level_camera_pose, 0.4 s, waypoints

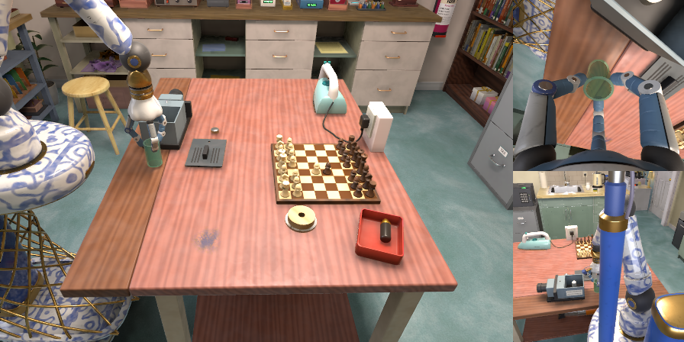R -295 558 857, -1 100 0, 100 1 -2, 41, tips 0 -28 146, 25 14 146, -24 14 146. Base. Camera 637, 1 61 79, 100 -2 0
R426639464499600500600501498041t500500500i500500500m500500500 B500500500

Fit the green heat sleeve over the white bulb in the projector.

R426614466499600500600501498026t500508497i490494496m509495497
